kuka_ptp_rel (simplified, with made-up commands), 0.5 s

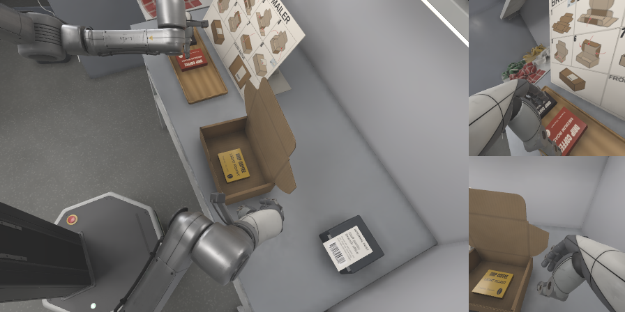R joints 0 24 -20 124 13 -70 57, 538 -204 961, 11 46 -88, 96 -27 -2, 30, tips 15 28 134, 25 74 135, 7 74 135, -12 75 132. L joints 15 27 -20 90 -7 -90 92, 609 419 887, 10 -4 -99, -36 -93 0, 93, tips 10 3 134, 25 -105 135, 7 -105 135, -11 -106 131. Torso joints 887. Base. Camera 362 -311 1622, 26 34 -90, 90 -42 10

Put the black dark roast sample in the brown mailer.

R: PTP_REL {A1 -0.05, A2 -0.01, A3 -0.01, A4 0.00, A5 -0.04, A6 0.06, A7 -0.01}
R: GRIP(29.7)
L: PTP_REL {A1 3.87, A2 1.39, A3 5.22, A4 -14.12, A5 0.99, A6 2.42, A7 7.38}
L: GRIP(93.0)
